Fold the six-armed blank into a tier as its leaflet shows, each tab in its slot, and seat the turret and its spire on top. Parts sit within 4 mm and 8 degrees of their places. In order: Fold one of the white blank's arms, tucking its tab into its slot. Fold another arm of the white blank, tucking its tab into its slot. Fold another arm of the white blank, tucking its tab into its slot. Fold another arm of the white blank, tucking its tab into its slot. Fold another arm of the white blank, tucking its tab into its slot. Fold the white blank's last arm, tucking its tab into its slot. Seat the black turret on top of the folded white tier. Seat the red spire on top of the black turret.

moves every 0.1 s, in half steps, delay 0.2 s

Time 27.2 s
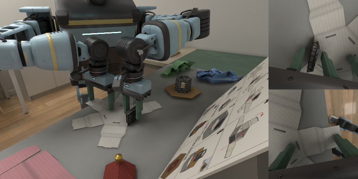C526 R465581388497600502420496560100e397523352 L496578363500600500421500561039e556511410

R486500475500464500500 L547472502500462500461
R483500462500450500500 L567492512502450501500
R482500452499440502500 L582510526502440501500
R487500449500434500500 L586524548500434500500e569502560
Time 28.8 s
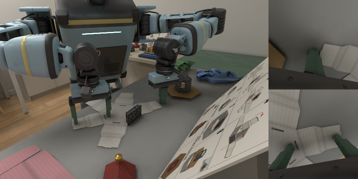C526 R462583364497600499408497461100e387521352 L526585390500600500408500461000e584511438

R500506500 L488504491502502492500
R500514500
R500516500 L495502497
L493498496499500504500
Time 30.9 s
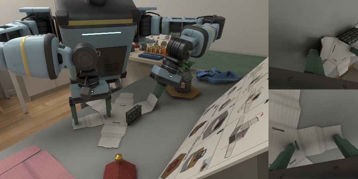C526 R462583365498600499408498461098e387522352 L516580386458589483418455466000e591519451

L501516498512500470500
L501500498508500479500
L497486497503500495500
L489470495498500508500
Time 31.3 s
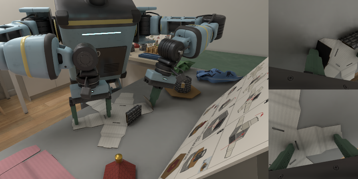C526 R462583364498600499408498461098e387522352 L514583385471595488412468464000e586516442

L484460491494500515500e504488509
L476462489492500521500
L471468486489500524500
L463484484492500521500
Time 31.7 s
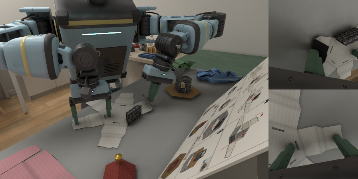C526 R462583364498600499408498461098e387522352 L512577384471595488412468464000e586514441

L461498483494500513500
L471514486500500500500
L486526490505500489500
L501526498506500485500
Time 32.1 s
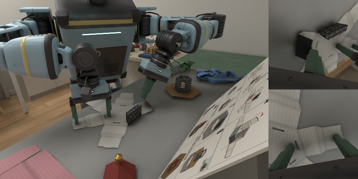C526 R462583364498600499408498461098e387522352 L504573381458589482418454466000e586516441

L512520503506500485539
L521512508506500487500
L525508509505500491500e503486505
L521506506501500498500
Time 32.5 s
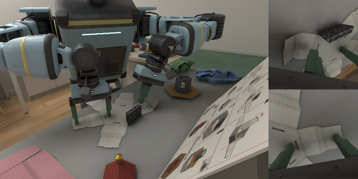C526 R462583365498600499408498461098e387522352 L503578380467593486414464464000e582516435

L512504501496500507500
L502506501494500515500
L491504495493500519500
L484502491494500515500
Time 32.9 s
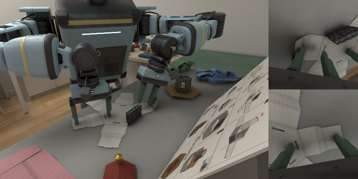C526 R462583364498600499408498461098e387522352 L507579382469594487413467464039e584515438

L480500488497500510491
L478496488502500499500
L480490490506500487500
L486490492509500475500
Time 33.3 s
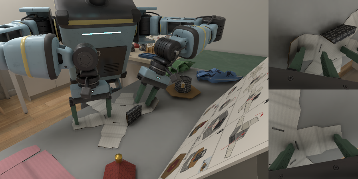C526 R462583364498600499408498461099e387522352 L504579381458589483418455466038e585519440

L491496494512500472500
L493500494512500470500
L493504496512500470500e450468447
L493508496512500472500e447468451
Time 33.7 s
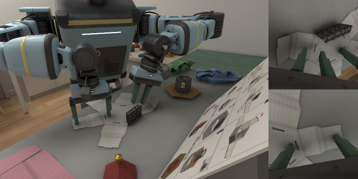C526 R462583364498600499408498461099e387522352 L500578379473595489412470463030e578513430

L493512494511500474500e448478455
L495516497507500481500e465492470
L499518498505500491500e478506482
L502516499503500495500
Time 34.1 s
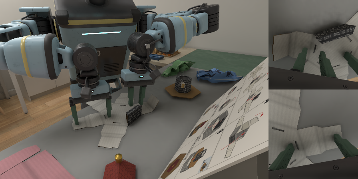C526 R462583365498600499408498461098e387522352 L498579378494600497408493462030e567507419

L501512498
L501506498
hold
hold
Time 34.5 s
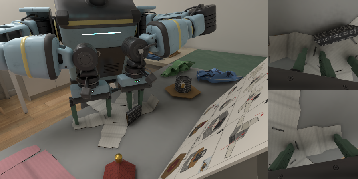C526 R462583364499600499408498461099e387522352 L498582378499600500408499462030e563508416

L501502498500500500489
hold
hold
hold
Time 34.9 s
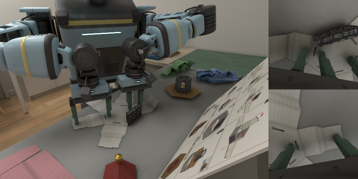C526 R462583365499600499408498461099e387522352 L498582378499600500408499462022e563509416

L501500498500500500494
hold
L502502499
L502508501
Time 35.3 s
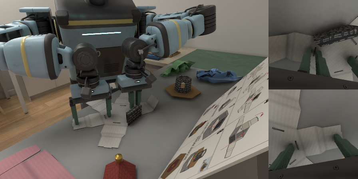C526 R462583365499600499408498461099e387522352 L498582378499600500408499462013e563509416

L500516500
L501516498
L501514498501500498500
hold
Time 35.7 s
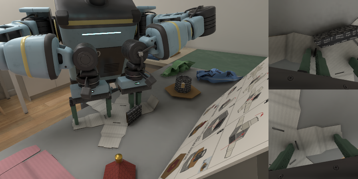C526 R462583365499600499408498461099e387522352 L498584378499600500408499462013e563510416

hold
R500504500 L501506496
R499494502498504506500 L502500494500504500500
R496492515499520504500 L504498485500520500500
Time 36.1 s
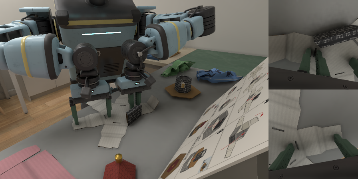C526 R462583364498600499408498461099e387522352 L498584378500600500408500462013e563510415

R492492531499540502500e502490501 L506498479500540500500
R492496544499556502500 L504500470500556500500
R496498553499564502500 L504500464498566499500
R503500557500568500500 L500502463500570500500
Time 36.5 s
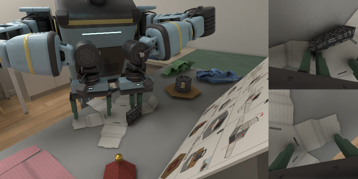C526 R461581369496600499402496482100e388521352 L499584374500600500402500483013e562510415

R510500555500570500500 L495500464500572500500e481502487
R516502550502566501500 L490500466500568500500e479498486
R517504544500560500500 L487498470498560499500
R516506531500544500500e529506501 L487500480498546499500
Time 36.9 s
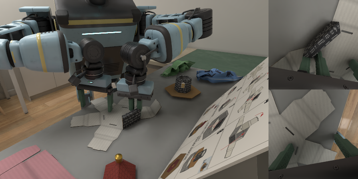C526 R462581381496600501406496533100e392522352 L498584366500600500406500535013e559511412

R513508520500528500500e520504501 L491500487500530500526
R508510510500516500500e510506501 L496500493500516500500
R501508502e502506501
R498508499e498502499
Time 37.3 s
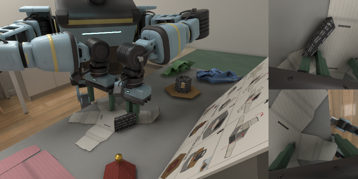C526 R465583387496600502420496559100e398524352 L496584362500600500421500562021e555512410

R498508499
hold
hold
hold
hold
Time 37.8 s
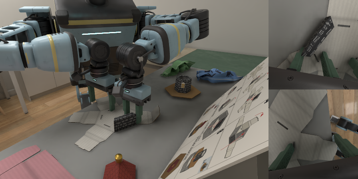C526 R466583387498600501420497560100e398524352 L496584362500600500422500563039e555512410

R500512500 L502490501502496501500
R502514501 L503480503503494503500
R502516501503498503500 L502474501501496502500
L502476501
L502484501
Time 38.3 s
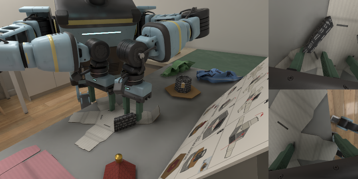C526 R466583387498600501421498561099e398524352 L496581363499600501420498560039e555511410

hold
hold
L501502498500500500491
hold
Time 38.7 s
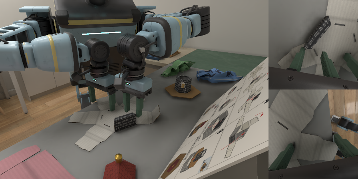C526 R466583387498600501420498561099e398524352 L496578363499600501420498560039e556509411

L501500498
hold
hold
L501506498
L501512498
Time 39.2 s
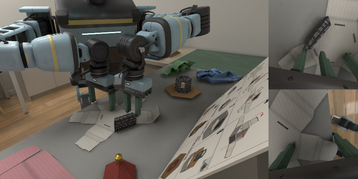C526 R466583387499600501420498561099e398524352 L496578363499600501420498560030e556509411

L500518500
L500520500
L502518501
L502512499
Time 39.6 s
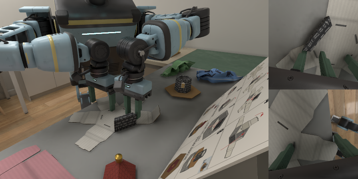C526 R466583387499600501420498561099e398524352 L496580363499600501420498560030e556511410

hold
hold
L501502498498500499489
hold
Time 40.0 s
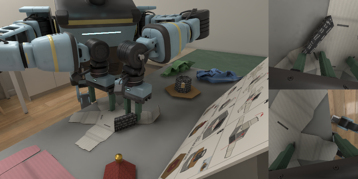C526 R466583387499600501420498561099e398524352 L496582363499600501420499560030e556512410

hold
hold
L502500499502500501494
hold
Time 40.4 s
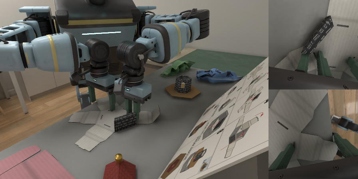C526 R466583387499600501420498561099e398524352 L496582363499600500420499560019e556512410

L500502500
L500510500
L502516499499500498500
L502516499
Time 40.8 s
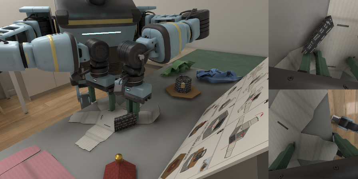C526 R466583387499600501420498561099e398524352 L496583363499600501420499560013e556512410

L501512498500500500506
L501506498
L500502500e498490499
R499514502 L498500501e498490499
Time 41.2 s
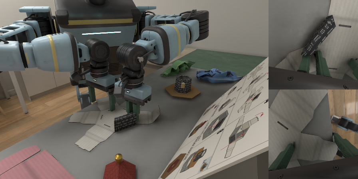C526 R466583387499600501420498561099e398524352 L496584363500600500420500560014e555513410

Le500498500
L502494499
L502488499
hold
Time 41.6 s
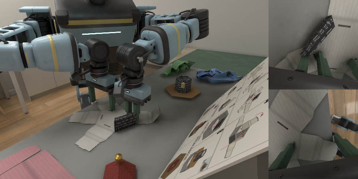C526 R466583387499600501421499561099e398524352 L496584363500600500420500560019e555512410

hold
L501502498501500502494
hold
L502500499500500500500
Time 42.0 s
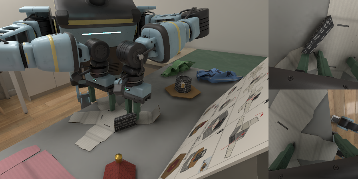C526 R466583387499600501421498561099e398524352 L496582363500600500420500560019e555511410

hold
L500502500
L500508500
L500516500
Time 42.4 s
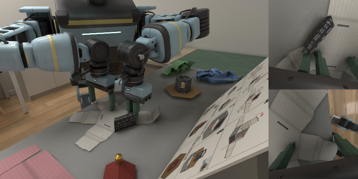C526 R466583387499600501421498561099e398524352 L496582363499600501420499560013e555511410

L501516498498500499500
L501512498
L502514499
hold
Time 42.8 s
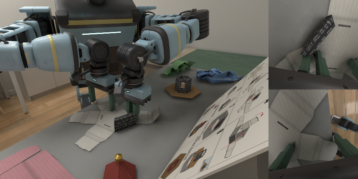C526 R466583387498600501421498561099e398524352 L496584363500600500420500560013e555512410

hold
R500498500 L502488499
R498484499505496505500 L502462499
R495482488503488503500 L501438498500500500500
R491490479502478501500 L504436499502494501487
R485498465502466501500 L531450477505470505500e513476512
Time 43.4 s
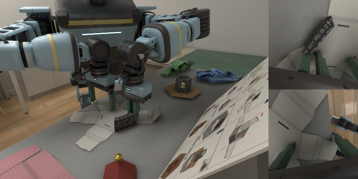C526 R466582387497600502420497560100e398523352 L496582362500600500420500560013e556510410

R480502451500456500500 L566470462507448514500e530490520
R478502444500450500500 L592488481509442521500
R477500446499448502500 L602502513508444525500
R479500453499454502500 L593518531505454526500
